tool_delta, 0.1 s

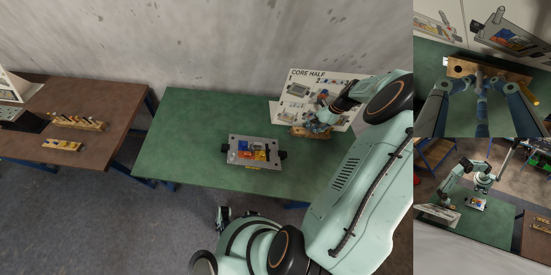R 571 620 413, 0 100 1, 92 0 -39, 8, tips 0 -21 147, 7 5 145, -5 4 146. Base. Camera 1506, 0 87 50, 100 0 0

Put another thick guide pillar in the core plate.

R500500493500500500492t500516493i488490491m513490490 B500500500
